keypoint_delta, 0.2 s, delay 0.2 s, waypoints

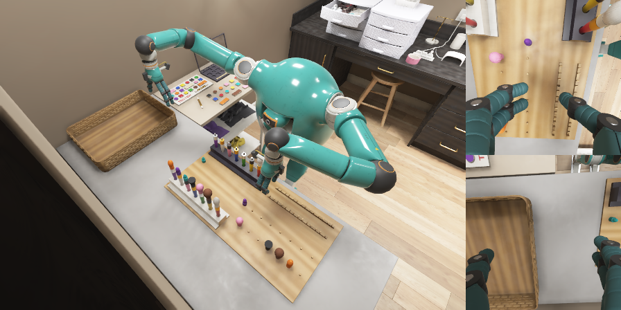R -348 689 942, 0 100 0, 74 0 -67, 126, tips 0 -75 146, 12 74 147, -12 74 147. L 115 766 506, 0 100 1, 67 0 74, 40, tips 0 29 146, 12 -28 147, -12 -28 146. Base. Camera 955, -2 76 64, 100 2 0

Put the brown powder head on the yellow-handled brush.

R500500500500501500501500500i500500500m500500500 L516542411499500502493499495t500500500i500500500m500500500 B500500500
